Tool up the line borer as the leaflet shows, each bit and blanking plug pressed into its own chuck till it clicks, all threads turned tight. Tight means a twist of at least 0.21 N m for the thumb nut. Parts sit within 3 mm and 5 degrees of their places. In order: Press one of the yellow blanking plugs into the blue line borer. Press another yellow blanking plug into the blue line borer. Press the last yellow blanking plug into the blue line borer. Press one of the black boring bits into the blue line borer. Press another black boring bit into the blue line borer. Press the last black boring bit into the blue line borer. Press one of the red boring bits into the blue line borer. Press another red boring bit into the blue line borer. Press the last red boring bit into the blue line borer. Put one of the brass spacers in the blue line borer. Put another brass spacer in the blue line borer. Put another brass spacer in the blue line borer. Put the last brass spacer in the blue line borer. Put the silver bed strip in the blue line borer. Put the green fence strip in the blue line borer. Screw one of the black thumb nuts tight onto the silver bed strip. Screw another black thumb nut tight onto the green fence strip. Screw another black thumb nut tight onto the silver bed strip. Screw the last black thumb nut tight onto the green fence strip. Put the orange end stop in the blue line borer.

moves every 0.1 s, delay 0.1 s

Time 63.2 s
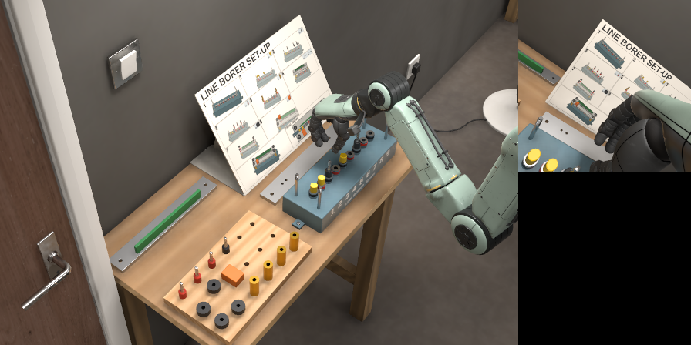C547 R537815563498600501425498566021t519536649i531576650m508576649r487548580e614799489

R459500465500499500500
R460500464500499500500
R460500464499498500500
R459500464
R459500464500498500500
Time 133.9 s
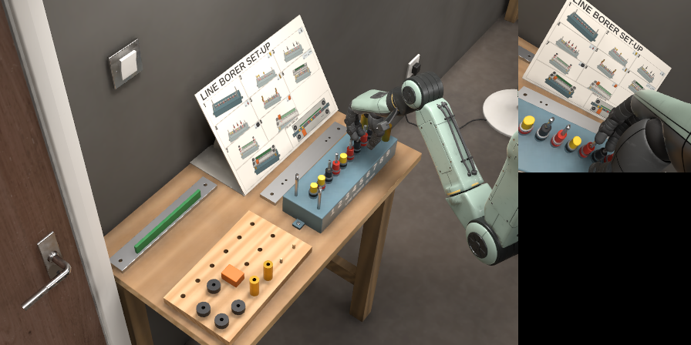C547 R560815568500600502436499577026t520533649i531578650m508579650r487549580e621800483

R467500457499498501500
R467500456499497501500
R467500456499497500500
R467500457499498500500
R466500457499498501500
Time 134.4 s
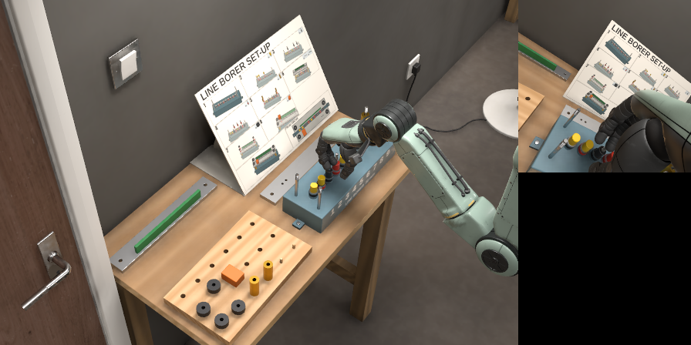C547 R542815543500600502433499574026t520533649i531578650m508579650r487549580e625800477

R466501457499497501500
R467500457
R467500457499498500500
R466500457498497500500
R466501457498497500500
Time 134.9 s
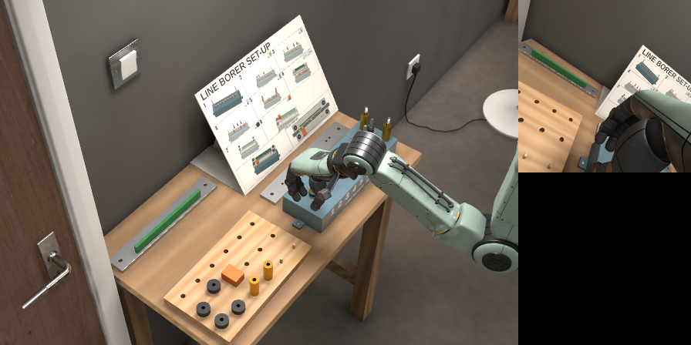C547 R524815518500600502430499571026t520533649i531578650m508579650r487549580e621800479

R467506458499497500500
R469512459499497500500
R472524464
R477535471499499501500
R486541481
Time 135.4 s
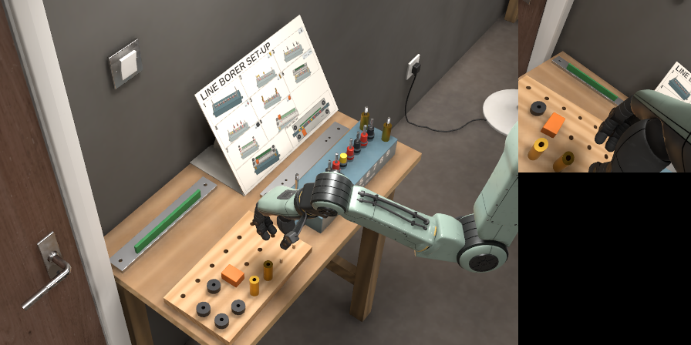C547 R507823496501600501427500568026t520533649i531578650m508579650r487549580e611799478

R493541490
R498532497
R500520500
R501510501
hold
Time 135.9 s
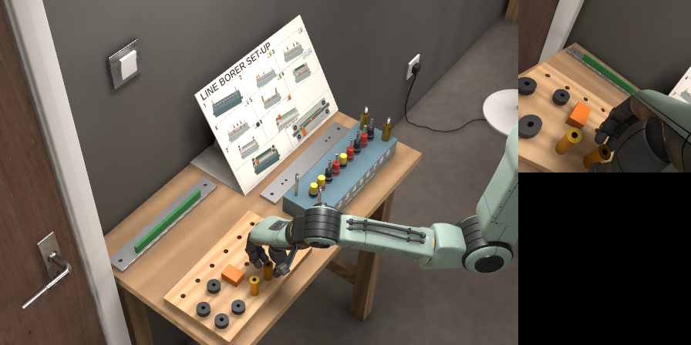C547 R504840491500600500427500568026t520533649i531578650m508579650r487549580e613799477

hold
hold
R500501501500499500500t500505499i500497500m500497500
R500502501t500507499i500495500m500495500
Rt500506500i500495500
